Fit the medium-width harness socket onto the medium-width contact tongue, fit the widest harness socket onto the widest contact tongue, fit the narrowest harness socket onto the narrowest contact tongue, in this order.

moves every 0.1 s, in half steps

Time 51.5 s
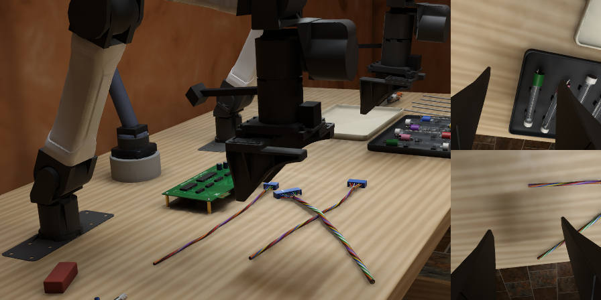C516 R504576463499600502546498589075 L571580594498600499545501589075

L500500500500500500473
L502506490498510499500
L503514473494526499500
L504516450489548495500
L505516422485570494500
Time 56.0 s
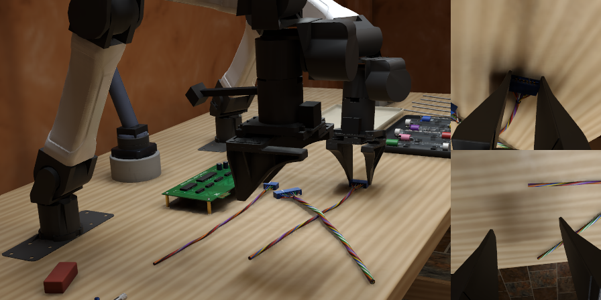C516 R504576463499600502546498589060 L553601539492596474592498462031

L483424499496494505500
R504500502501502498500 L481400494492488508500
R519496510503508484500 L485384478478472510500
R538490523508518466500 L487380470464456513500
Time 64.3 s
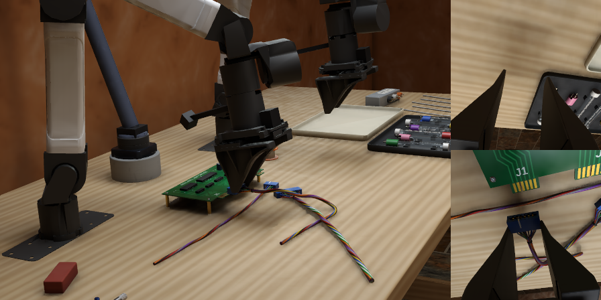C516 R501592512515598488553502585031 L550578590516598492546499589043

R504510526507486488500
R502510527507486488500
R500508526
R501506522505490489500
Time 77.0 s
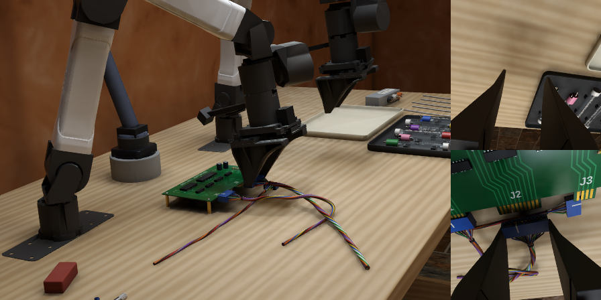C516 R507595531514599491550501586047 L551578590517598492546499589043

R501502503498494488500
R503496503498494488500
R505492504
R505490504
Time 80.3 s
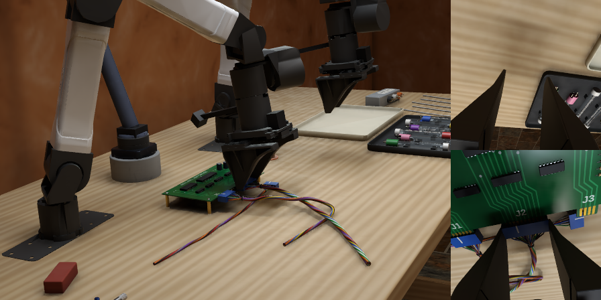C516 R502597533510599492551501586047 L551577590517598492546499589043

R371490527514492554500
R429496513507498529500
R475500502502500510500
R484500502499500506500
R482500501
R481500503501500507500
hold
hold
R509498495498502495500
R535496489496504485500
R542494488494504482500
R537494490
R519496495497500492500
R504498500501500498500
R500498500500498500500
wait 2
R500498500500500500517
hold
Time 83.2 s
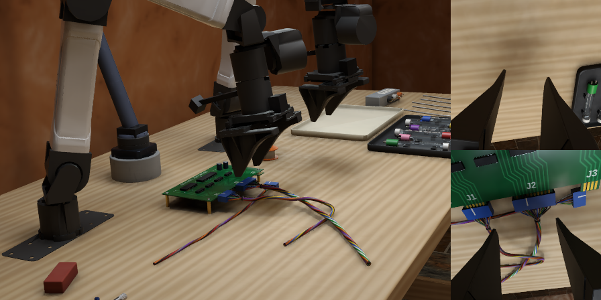C516 R504587526514599492550500587064 L540580577511599495575495566043

R459462367502482494500 L429520396529604508500
R449476359501482498500 L427522395531608509500
R446478357501480498500 L426522394533610510500
R442478362502478501500 L421522399533610510500
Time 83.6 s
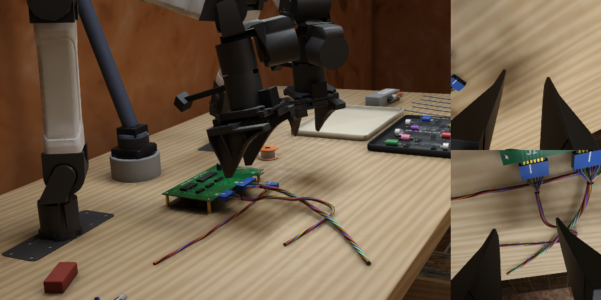C516 R500583506517598492549499587064 L529583560507600502597493524043

R437478362501476503500 L422520403533606510500
R441472357499476502500 L426520408529598508500
R447470354500478500500 L436520412524590506500
R449478359 L449520426518572503500
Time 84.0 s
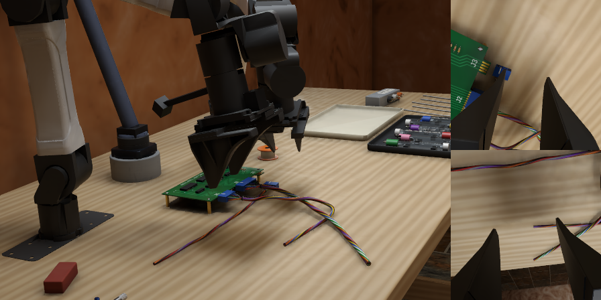C516 R494580484518598491547499588064 L517587543505600508597497478043

R457486371504486502500 L462518447513554501500
R469486400504488500500 L477514473
R482490429504492500500
R491496459 L500504500508512497500
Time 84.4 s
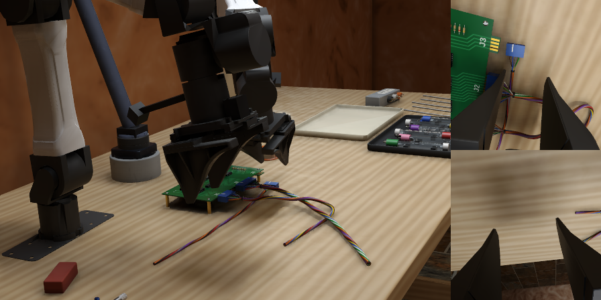C516 R488578466517598491547500588064 L511588535506599508591498458043

R496500483506494502500
hold
hold
L492506499497498503500
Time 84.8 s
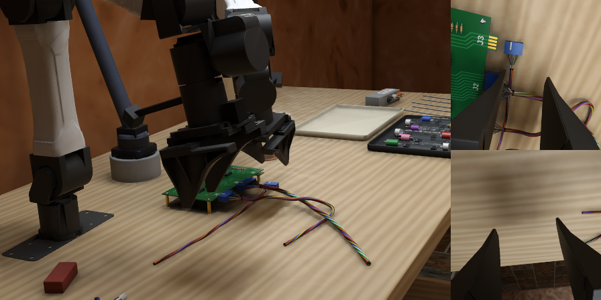C516 R487578464517598492546500589064 L512588535506599508590498457043

L482510490486490507500
L480524491483486510500
L480538496482482512500
L486534492
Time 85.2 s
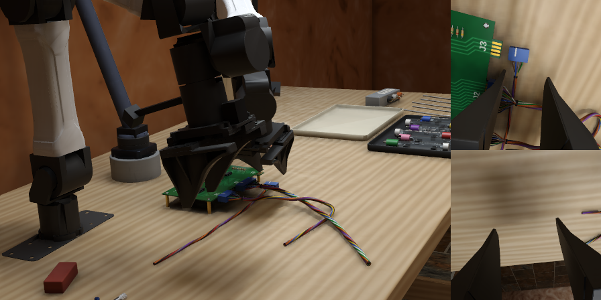C516 R487578464517598492546500589064 L511592536504599509591500459043

L489534491483488508500
L492544494491492505500
L494554499498494506500
L496558505503494503500
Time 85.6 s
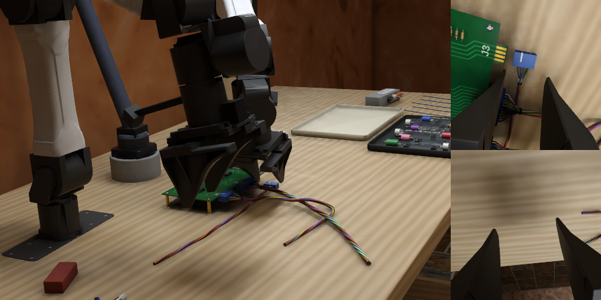C516 R487578464517598492545500589064 L509597536502600506593500462043

L496558509507494505500
L498556510
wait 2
L496524498498498506500
L497496488486502507500
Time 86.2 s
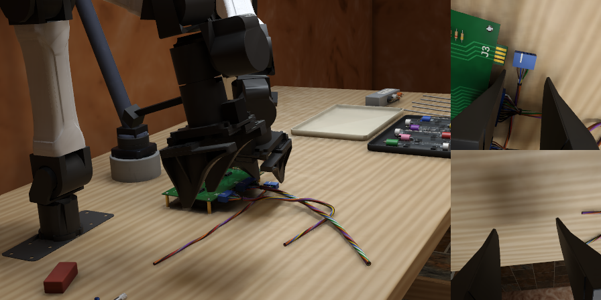C516 R487578464517598492545500589064 L509598537502600505593500463043

L496488483479504513500
L495486481472504519500
L493486480467506527500
L493486480462506532500
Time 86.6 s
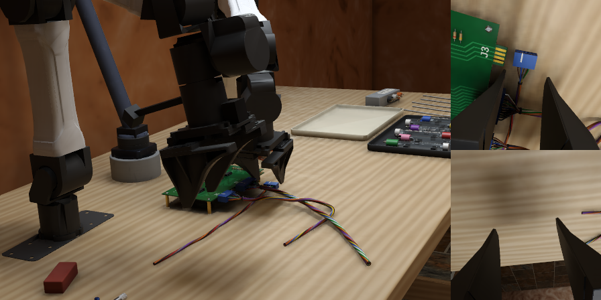C516 R487578464517598492545500589064 L510597536497600498592502462043

L496486483459506535500
R504496502 L500484485457504534500
L505484489461504531500
L507486490463502526500
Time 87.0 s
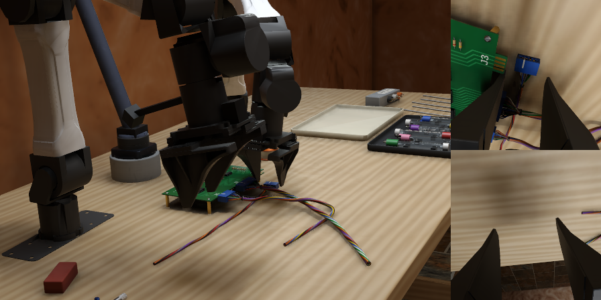C516 R487578464517598492545500589064 L510597537484598486592509462044

L506492492472502521500
L505500498
L505518504490502509500
L502536512499502506500
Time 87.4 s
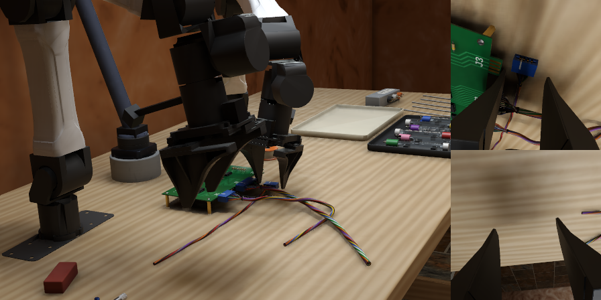C516 R487578464516598492545500589064 L511599537477594477591513461043

L500536515
L497528516505502504500
L498528519
L498528519507502505500
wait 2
L507510509499500497500
L514494502493500491500
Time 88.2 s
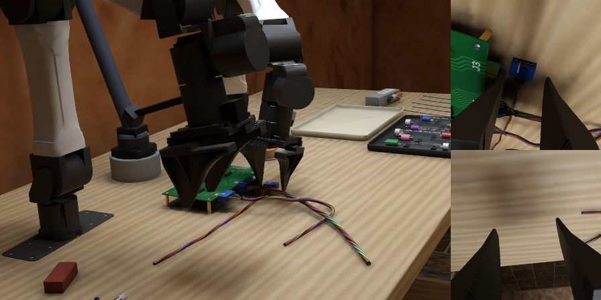C516 R487578464517598492545500589064 L511599537477594476591513461043

L513492499490496487500
L512492498490496483500
L512492498491494481500
L516492498492492479500
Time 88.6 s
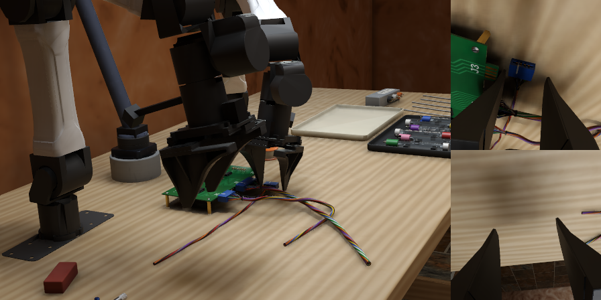C516 R487578464517598492545500589064 L511599537480594473592508461043

L514492502493494482500
L513492506
L510492507
hold
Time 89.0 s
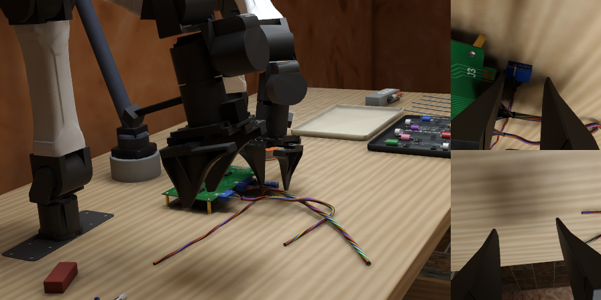C516 R487578464517598492545500589064 L512599537484595471592504462043

hold
hold
hold
L505490504498498495460
L505490504498498495460
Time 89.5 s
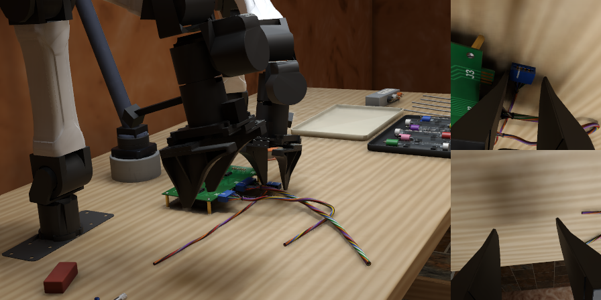C516 R487578464517598492545500589064 L512599537485595471592503462026

L503490503498498495463
L503490503
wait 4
L508486512501488498500
L513482521502476501500
L517478527506456502500
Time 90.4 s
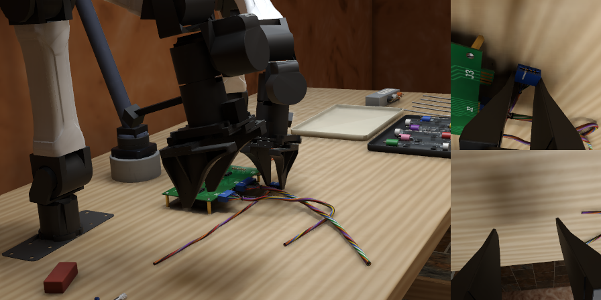C516 R487578464517598492545500589064 L513599537486595471593503464024

L520470530507436505500
L525458522504414506500
L530446511500396504500
L528444505500382504500
